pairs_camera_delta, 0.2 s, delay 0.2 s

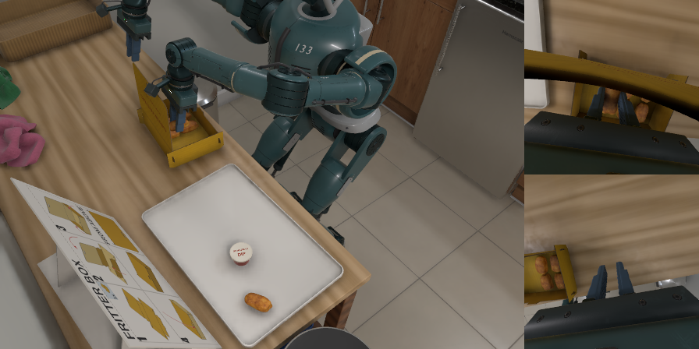R -369 -343 1358, -20 72 66, -61 -62 50, 18. L -225 -134 1254, -18 73 66, -53 -64 56, 24. Base. Camera 1777, 1 -66 -75

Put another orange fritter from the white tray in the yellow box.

R: position x=+0 y=+0 z=+0 | L: position x=-4 y=+21 z=+19 rotation rx=+0.0 ry=-0.1 rz=+0.1 grip=-1 | base forward=+0 left=+0 turn_left=+0.0
